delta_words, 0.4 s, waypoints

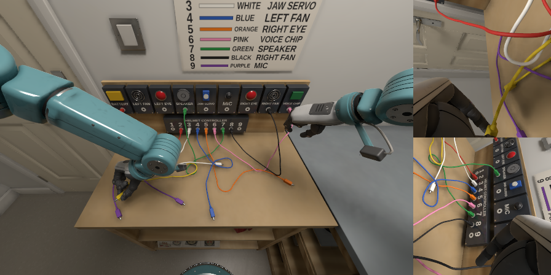R 272 299 315, 24 91 34, -82 0 57, 11, tips 16 28 124, 15 66 125, 6 43 74. L -240 405 171, -40 79 -47, 76 0 -65, 0, tips 15 -36 124, 16 -58 125, 6 -36 72. Base. Head 0 46. Camera 496, 0 72 70, 100 0 0

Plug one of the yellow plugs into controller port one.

R down 1 close 1t500500500i500500500m500500500 L right 1 up 41 away 38 cw 37t503483494i503517493m500500500 E501500
